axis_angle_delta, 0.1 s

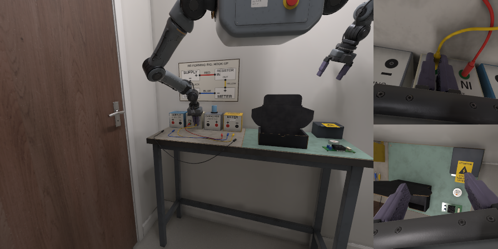R 288 -457 347, 37 20 -91, 1 -98 -21, 94. L 488 250 50, 29 -9 -95, 30 95 0, 10. Base. Camera -731 231 324, 97 7 -22, 7 -100 -3

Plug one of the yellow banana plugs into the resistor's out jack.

right position: 0.1 0.0 0.0
left position: 1.1 -0.4 0.2; rotation: -0.13 -0.94 0.33 1.5; gripper: 0.0
base: 0.0 0.0 0.0
